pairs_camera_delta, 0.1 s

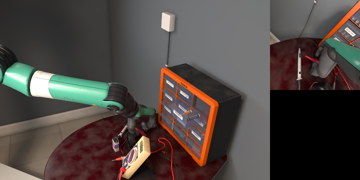R 30 169 917, 3 85 52, 78 -34 52, 15, tips 24 33 133, 26 83 135, 9 54 92. Camera 610, 0 -86 -50

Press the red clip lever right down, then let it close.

position x=+1 y=+3 z=+1 grip=-6 thumb thumb_x=+0 thumb_y=+4 thumb_z=+0 index index_x=+0 index_y=-5 index_z=+0 middle middle_x=+0 middle_y=+0 middle_z=+0
